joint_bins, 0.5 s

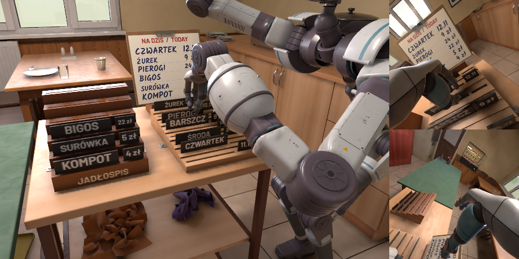R joints 148 44 -63 94 80 -107 46, 723 -221 511, 0 0 -100, 100 0 0, 119, tips 21 -14 152, 30 130 154, 6 130 155. L joints 95 30 -53 119 80 -75 -6, 592 -94 100, 1 -15 -99, -11 98 -15, 15, tips 21 -40 153, 33 -75 154, 9 -76 155. Torso joints 300. Base. Camera 889 829 454, -28 -86 -42, -95 30 1

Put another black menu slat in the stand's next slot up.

128 128 128 128 128 128 128 255 128 128 128 128 128 128 128 128 128 125 129 127 128 125 130 126 5 128 124 128 128 134 128 128 135 128 128 128 128 128
